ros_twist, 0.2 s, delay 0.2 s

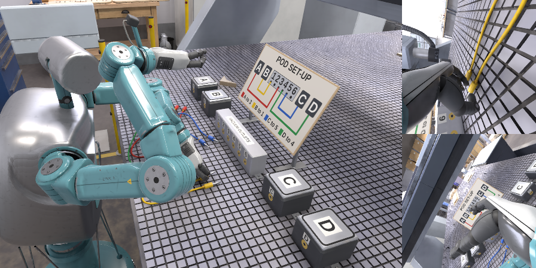R 468 -83 431, 50 87 5, 82 -45 -34, 96, tips 15 -12 123, 21 106 124, 4 106 125. L 512 -158 16, 52 4 -85, -7 100 0, 15, tips 17 -26 106, 17 -67 107, 6 -44 74. Base. Camera 259 -858 677, 27 79 -56, 95 -31 1

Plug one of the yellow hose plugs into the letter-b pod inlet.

right_twist: {linear: {x: 0.000, y: 0.000, z: 0.000}, angular: {x: 0.00, y: 0.00, z: 0.00}}
right_gripper: {position: 0.096}
right_thumb: {thumb_x: 0.000, thumb_y: 0.000, thumb_z: 0.000}
right_index: {index_x: 0.000, index_y: 0.000, index_z: 0.000}
right_middle: {middle_x: 0.000, middle_y: 0.000, middle_z: 0.000}
left_twist: {linear: {x: 0.001, y: -0.009, z: -0.026}, angular: {x: 0.00, y: 0.00, z: 0.00}}
left_gripper: {position: 0.015}
left_thumb: {thumb_x: 0.000, thumb_y: 0.000, thumb_z: 0.000}
left_index: {index_x: 0.000, index_y: 0.000, index_z: 0.000}
left_middle: {middle_x: 0.000, middle_y: 0.000, middle_z: 0.000}
cmd_vel: {linear: {x: 0.000, y: 0.000}, angular: {z: 0.00}}
